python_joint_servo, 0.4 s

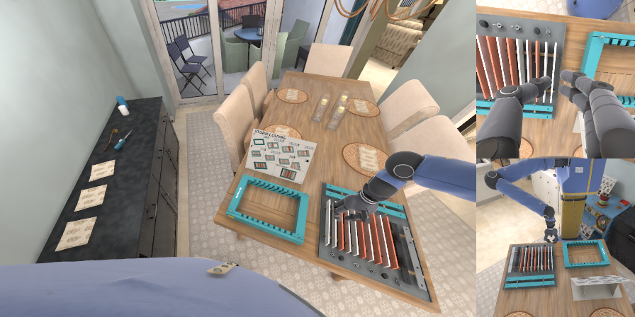R joints 88 58 -113 123 -70 -13 62, 566 -335 232, -1 0 -100, -2 100 0, 13, tips 0 -19 177, 15 17 178, -15 17 178. Torso joints 926. Base. Camera 129 19 974, 61 23 -76, 35 -94 -1
arm.servo_j([1.542, 1.009, -1.967, 2.139, -1.228, -0.233, 1.075])
arm.gripper.move(0.013)
arm.move_thumb(0.000, -0.019, 0.177)
arm.move_index(0.015, 0.017, 0.178)
arm.move_middle(-0.015, 0.017, 0.178)
torso.move(0.926)
base.move(0.000, 0.000, 0.000)

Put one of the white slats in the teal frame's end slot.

arm.servo_j([1.447, 1.031, -1.930, 2.161, -1.210, -0.310, 1.086])
arm.move_index(0.015, 0.017, 0.179)
arm.move_middle(-0.015, 0.017, 0.179)
torso.move(0.929)
